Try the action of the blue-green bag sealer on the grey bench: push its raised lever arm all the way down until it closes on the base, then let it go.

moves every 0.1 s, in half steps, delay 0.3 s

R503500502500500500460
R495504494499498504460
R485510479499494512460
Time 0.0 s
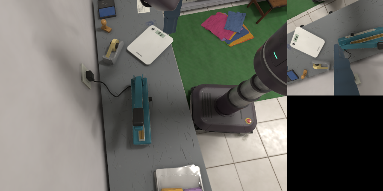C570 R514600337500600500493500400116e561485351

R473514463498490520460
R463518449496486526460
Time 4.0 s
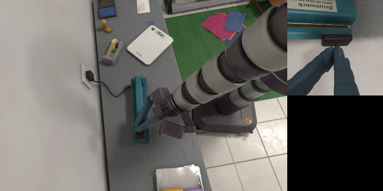C570 R484661274434571474537500407000e554549298

R498512503
R496492505
R496466509
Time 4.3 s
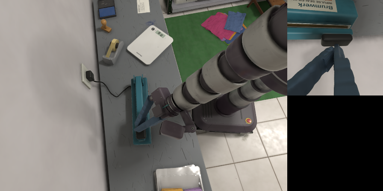C570 R484661274434570473537500407000e554549298

R495452514
R496442519
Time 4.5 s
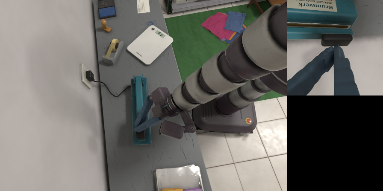C570 R484660274435571474537500407000e554549298

R496436526
R495436534
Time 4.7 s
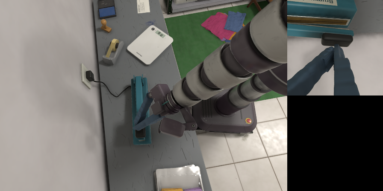C570 R484654275436572473537499407000e555544299

R495436538
R500436542
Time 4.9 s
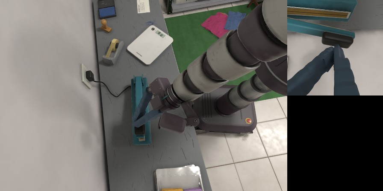C570 R484647277436572474537499407000e556536300

R504432542500500503540
R512426541500500503540
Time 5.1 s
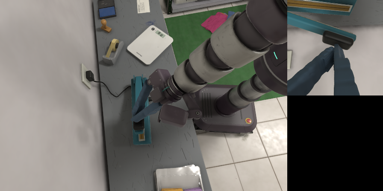C570 R484639280436572473538499407000e557529304

R522424541500500500540e529436511
R529428535500502500540e534438507
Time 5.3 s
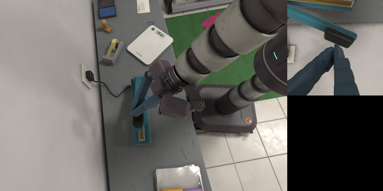C570 R484633284436572473538500408000e558522308

R529430528500500500540e538442498
R528448523500500500540e535458486
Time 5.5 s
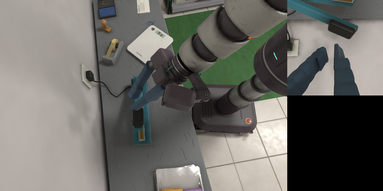C570 R486625287435571473538500408028e560515312

R519466518500500500540e525474479
R509484511501500498526e513490472
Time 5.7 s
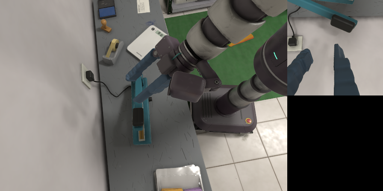C570 R489617290435571473538500407063e563508316

R503494507e506500467
Re503506462
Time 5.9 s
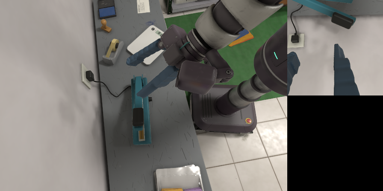C570 R492612292435571473538500407100e567502319

hold
hold
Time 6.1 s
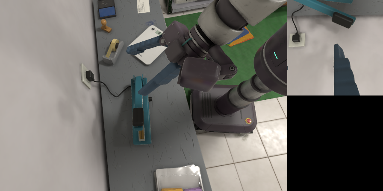C570 R493611293435571473538500408116e569500320

hold
hold
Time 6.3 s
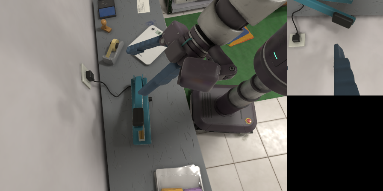C570 R493611292435572473538500408116e569500320

hold
hold
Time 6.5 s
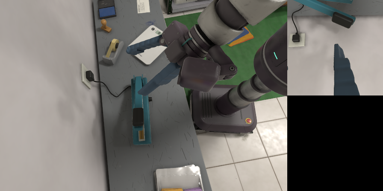C570 R493611292435572473538500408116e569500320

hold
hold
